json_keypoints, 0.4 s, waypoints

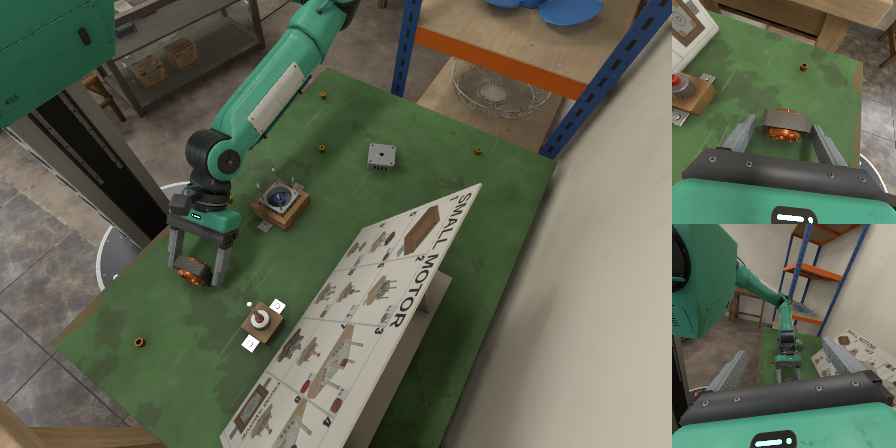R 323 -309 329, 14 99 -7, 90 -10 42, 110. L 451 -105 30, 13 -70 -71, -98 -18 -1, 80. Base. Camera 795 -176 617, -27 42 -87, 84 54 0
{"right": {"points": [305.8, -427.6, 337.4, 264.5, -302.4, 301.8, 381.7, -315.8, 356.4]}, "left": {"points": [435.2, -21.8, 115.0, 402.1, -114.3, 30.0, 500.3, -96.2, 30.7]}, "base": [0.0, 0.0, 0.000]}

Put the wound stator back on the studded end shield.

{"right": {"points": [305.8, -427.9, 337.4, 264.5, -302.8, 301.9, 381.8, -316.2, 356.3]}, "left": {"points": [443.8, -68.7, 146.3, 402.2, -117.5, 33.2, 500.4, -99.5, 33.5]}, "base": [-0.2, 0.0, 0.000]}
